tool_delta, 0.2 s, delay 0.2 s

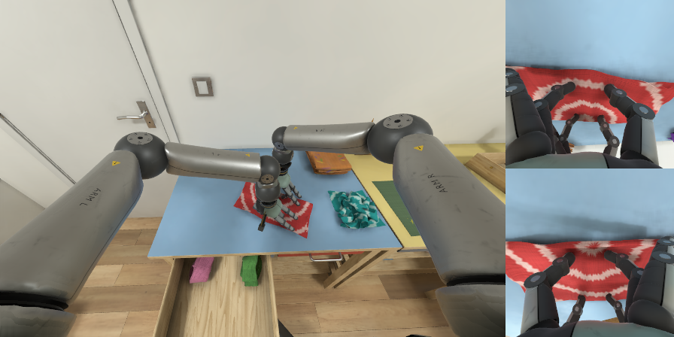R 108 612 476, 0 100 0, 92 0 -40, 45, tips 0 -32 145, 23 99 132, 0 30 147, -23 102 130. L 66 611 369, 10 97 22, -92 0 40, 44, tips 0 32 145, 23 -101 130, 0 -30 147, -23 -103 129. Base. Camera 1411, 0 69 72, 100 0 0

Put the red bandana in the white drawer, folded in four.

R500500504500500500499t500501500i500504496m500500500r500502499 L501500505500500500499t500500500i500499498m500500500r500500500 B500500500
